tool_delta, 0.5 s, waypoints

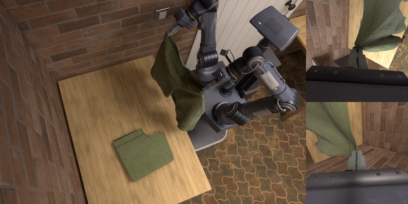R 135 886 730, -65 72 -26, -67 -70 -26, 2. L 280 875 432, -63 74 -24, 69 67 27, 3. Base. Camera 1448, 6 92 39, 100 -6 0

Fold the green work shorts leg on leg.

R503460483512500500498 L496531488491500500497 B500500500
